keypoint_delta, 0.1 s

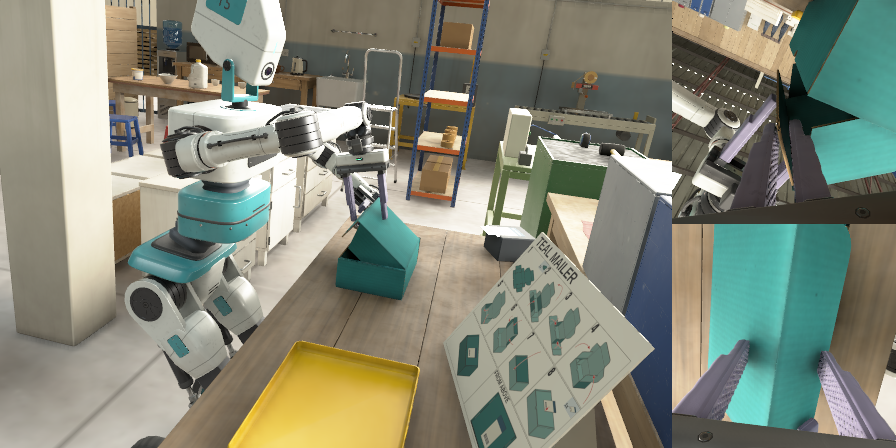R 126 427 1370, 22 97 -6, -93 23 27, 71. L 123 444 1456, -18 -15 -97, 81 55 -23, 13. Base. Camera 579, 3 32 95, 100 -9 0

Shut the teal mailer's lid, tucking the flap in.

R501501500494502501503499498 L498499500510507498489493504 B500500500
